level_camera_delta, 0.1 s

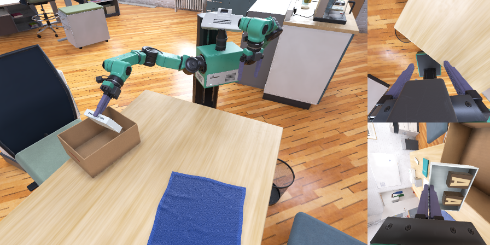R -354 559 676, -36 46 -81, 26 89 39, 2. L 309 532 932, 0 100 0, -94 0 -34, 80. Camera 1551, 0 67 75, 100 0 0

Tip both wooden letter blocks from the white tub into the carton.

R490499498495500503498 L500500500500500500500
